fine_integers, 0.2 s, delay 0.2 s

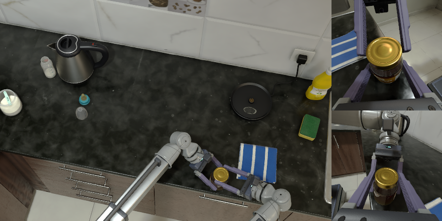R 703 -374 100, 33 87 -38, 94 -35 0, 58. L 706 -367 36, -27 -71 -65, -94 35 0, 69. Camera 142 -257 1728, 43 8 -90, 21 -98 1
70345,-37403,10042,-17920,-12464,-12092,5790,70603,-36710,3625,13386,-19379,6181,6923

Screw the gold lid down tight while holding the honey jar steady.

70220,-37310,9970,-20496,-9774,-13812,4842,70568,-36700,3665,13431,-19368,6153,5928
